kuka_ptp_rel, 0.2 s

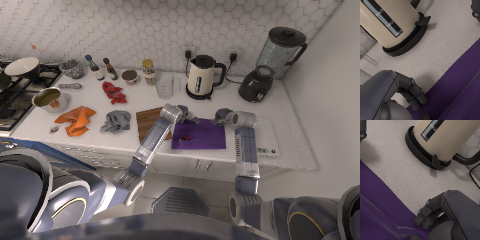R joints -1 11 2 92 8 -66 -14, 516 -171 447, 0 0 -100, 98 21 0, 17, tips 16 37 122, 21 68 124, 4 70 124, -13 69 121, -28 70 109. L joints -15 16 -9 86 -5 -65 13, 515 32 447, 0 -1 -100, -97 22 0, 15, tips 16 -37 122, 24 -68 124, 6 -66 124, -10 -40 61, -21 -40 55. Torso joints 725. Base. Head 6 57. Camera 102 7 1095, 54 5 -84, 10 -100 0

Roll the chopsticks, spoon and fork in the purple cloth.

R: PTP_REL {A1 0.12, A2 -0.42, A3 0.07, A4 0.44, A5 0.12, A6 -0.05, A7 -0.20}
R: GRIP(10.2)
R: SET_thumb({thumb_x 0.0, thumb_y 2.4, thumb_z -0.7})
R: SET_index({index_x 0.3, index_y -2.5, index_z -0.9})
R: SET_middle({middle_x 0.1, middle_y -2.4, middle_z -0.1})
R: SET_ring({ring_x 0.0, ring_y -2.8, ring_z -0.1})
R: SET_little({little_x -0.2, little_y -3.5, little_z 0.0})
L: PTP_REL {A1 0.06, A2 -0.35, A3 0.01, A4 0.21, A5 -0.02, A6 0.14, A7 -0.06}
L: GRIP(22.7)
L: SET_thumb({thumb_x -1.0, thumb_y 7.7, thumb_z 3.6})
L: SET_index({index_x 0.6, index_y -0.8, index_z 1.2})
L: SET_middle({middle_x 0.0, middle_y 0.5, middle_z 2.2})
L: SET_ring({ring_x 0.0, ring_y 0.2, ring_z 6.5})
L: SET_little({little_x -0.5, little_y 1.5, little_z 5.0})
